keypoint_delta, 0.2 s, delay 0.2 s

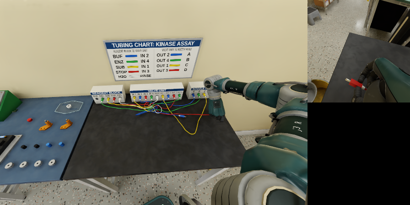R 390 549 408, 39 91 12, -10 18 -98, 2, tips 18 35 106, 18 58 107, 6 46 63, -11 44 55, -22 42 50. Base. Head -24 46. Camera 601, 0 72 69, 100 0 0

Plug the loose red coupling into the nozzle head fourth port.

R510499505500501495501499504t500508496i501493496m500500500r500500500l500501499 B500500500
